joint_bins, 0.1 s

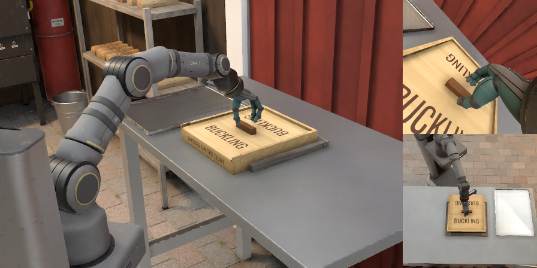R joints 16 45 -8 62 -11 38 30, 636 -238 937, 3 2 -100, 74 -68 1, 41, tips 12 13 105, 17 67 106, 4 66 105. Torso joints 499. Base. Camera -743 -543 1525, 87 28 -41, 28 -96 -5

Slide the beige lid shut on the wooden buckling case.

123 113 126 143 126 129 131 156 128 128 128 128 128 128 128 128 128 128 128 128 128
